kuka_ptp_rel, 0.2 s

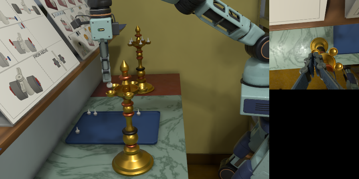R joints -25 52 48 41 -36 97 31, 505 419 358, 1 1 -100, 40 -92 0, 2. Torso joints 365. Base. Camera 110 1185 630, 34 -87 -36, -94 -34 -7

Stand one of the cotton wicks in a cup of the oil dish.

PTP_REL {A1 1.49, A2 -0.49, A3 0.00, A4 3.76, A5 0.45, A6 -2.63, A7 0.76}
GRIP(2.7)
